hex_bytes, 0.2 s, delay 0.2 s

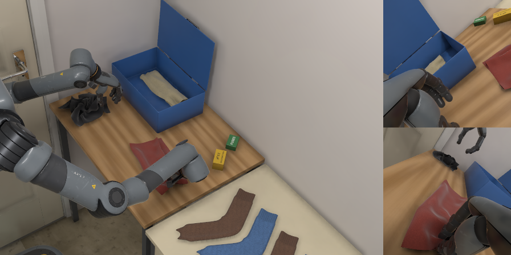R 26 1422 1175, -5 99 11, -46 -13 88, 0, tips 16 33 125, 24 51 125, 6 50 126, -13 47 121. L -218 1299 1432, -7 100 -6, -84 -9 -54, 37, tips 16 -20 123, 26 -73 125, 6 -73 125, -15 -73 121. Base. Camera 2242, 5 70 71, 100 -7 0

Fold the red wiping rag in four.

7F68257758337FD800FFF8148A579F7F379A7C78007C87DF8008008008008008008008008009DE800800800800800800800800800800800800800800800
